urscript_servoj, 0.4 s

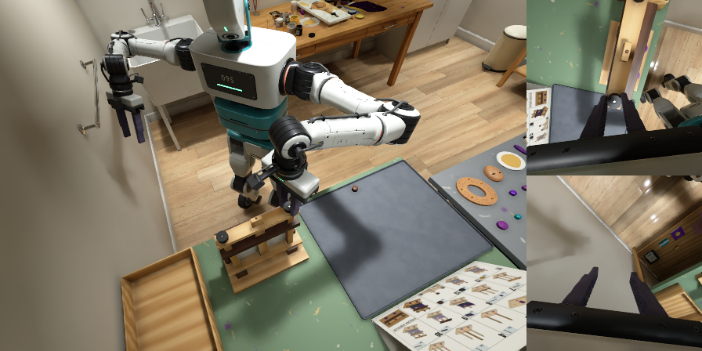R joints 94 86 -76 137 87 -89 51, 375 -330 265, 35 0 -94, 0 100 0, 66. L joints 107 64 -85 102 102 -109 -157, 425 344 324, 0 0 -100, -30 -95 0, 29. Torso joints 391. Base. Camera 715 474 906, -49 -33 -81, -47 88 -8
servoj([1.6349, 1.5018, -1.3297, 2.3875, 1.5224, -1.5535, 0.8835]) # right
rq_move(123) # right
servoj([1.8673, 1.1160, -1.4756, 1.7749, 1.7811, -1.8998, -2.7463]) # left
rq_move(198) # left
set_torso([0.391])
set_base([0.000, 0.000, 0.0000])

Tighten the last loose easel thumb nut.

servoj([1.6352, 1.5003, -1.3294, 2.3876, 1.5224, -1.5549, 0.8848]) # right
servoj([1.8530, 1.1228, -1.4583, 1.7831, 1.7743, -1.8974, -2.9064]) # left
rq_move(168) # left
set_base([0.000, 0.000, -0.0002])
